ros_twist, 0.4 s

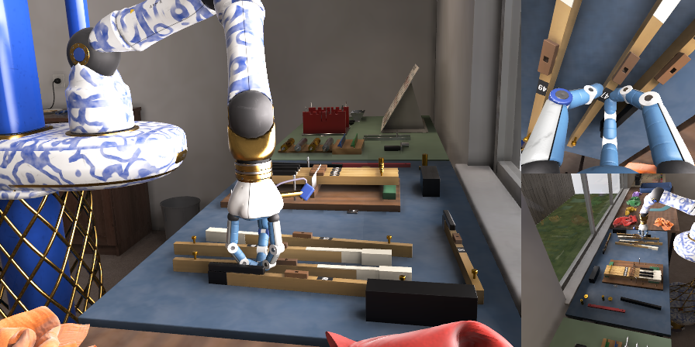R 474 -267 787, 0 0 -100, -1 -100 0, 6, tips 0 -16 145, 6 7 142, -5 7 142. Base. Camera 684 -1070 1137, -23 94 -23, 97 23 -5

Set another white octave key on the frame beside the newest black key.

twist: {linear: {x: 0.001, y: 0.001, z: 0.035}, angular: {x: 0.00, y: 0.00, z: 0.00}}
gripper: {position: 0.014}
thumb: {thumb_x: 0.000, thumb_y: 0.000, thumb_z: 0.000}
index: {index_x: -0.006, index_y: 0.000, index_z: -0.002}
middle: {middle_x: 0.006, middle_y: 0.000, middle_z: -0.002}
cmd_vel: {linear: {x: 0.000, y: 0.000}, angular: {z: 0.000}}
